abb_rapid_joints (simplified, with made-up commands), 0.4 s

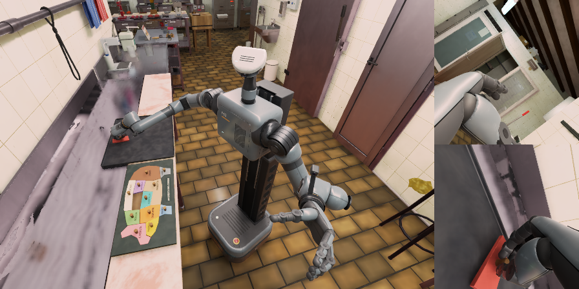R joints 0 65 -8 89 20 -55 26, 533 -650 41, -8 -50 -86, 96 -27 6, 7, tips 17 35 124, 25 59 125, 6 58 125, -13 40 61. L joints -17 24 66 137 -129 43 -93, 396 504 436, 97 -18 17, -16 -98 -12, 96, tips 17 13 122, 29 -106 123, 6 -107 125, -18 -107 121. Torso joints 710. Base. Camera 638 558 874, -45 -60 -66, -80 60 -1
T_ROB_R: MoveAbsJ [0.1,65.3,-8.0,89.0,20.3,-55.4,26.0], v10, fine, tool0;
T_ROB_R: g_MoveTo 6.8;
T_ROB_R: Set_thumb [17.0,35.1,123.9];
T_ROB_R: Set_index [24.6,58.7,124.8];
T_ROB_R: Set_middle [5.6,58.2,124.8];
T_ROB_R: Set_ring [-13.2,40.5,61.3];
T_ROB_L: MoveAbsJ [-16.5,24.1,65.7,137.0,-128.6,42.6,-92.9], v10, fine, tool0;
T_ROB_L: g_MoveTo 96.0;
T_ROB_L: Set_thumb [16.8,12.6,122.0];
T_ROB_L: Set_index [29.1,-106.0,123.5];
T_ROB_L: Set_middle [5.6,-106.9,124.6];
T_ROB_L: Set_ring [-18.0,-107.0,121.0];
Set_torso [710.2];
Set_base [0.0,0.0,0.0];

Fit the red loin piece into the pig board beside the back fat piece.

T_ROB_R: MoveAbsJ [-1.0,69.1,-4.4,96.4,25.5,-59.5,22.8], v150, fine, tool0;
T_ROB_R: g_MoveTo 0.0;
T_ROB_R: Set_thumb [17.8,44.5,121.1];
T_ROB_R: Set_index [24.5,55.1,123.1];
T_ROB_R: Set_middle [5.6,52.6,122.7];
T_ROB_R: Set_ring [-13.2,41.5,57.8];
T_ROB_L: MoveAbsJ [-16.5,24.2,65.7,137.0,-128.6,42.5,-92.9], v10, fine, tool0;
